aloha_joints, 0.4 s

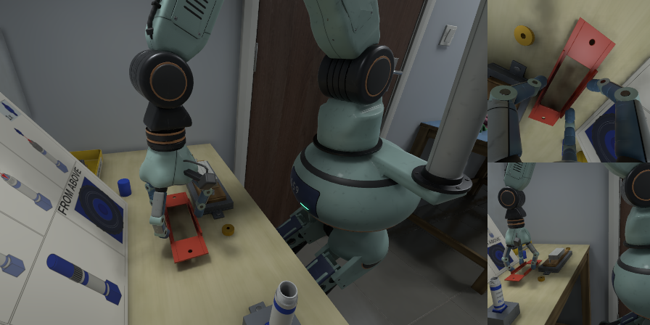R joints -14 24 120 -5 26 10, 374 103 35, -1 1 -100, 99 15 0, 66, tips 0 -46 146, 32 22 146, -32 21 146. Torso joints 200. Base. Camera 360 469 337, -27 -85 -45, -96 27 7
[-0.244, 0.420, 2.101, -0.083, 0.449, 0.168, 0.46, 0.000, -0.046, 0.146, 0.032, 0.022, 0.146, -0.032, 0.021, 0.146, 0.200, 0.000, 0.000, 0.000]

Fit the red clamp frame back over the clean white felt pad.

[-0.112, 0.234, 2.214, -0.025, 0.515, -0.024, 0.47, 0.000, -0.042, 0.146, 0.037, 0.019, 0.146, -0.037, 0.020, 0.146, 0.200, 0.000, 0.000, 0.000]
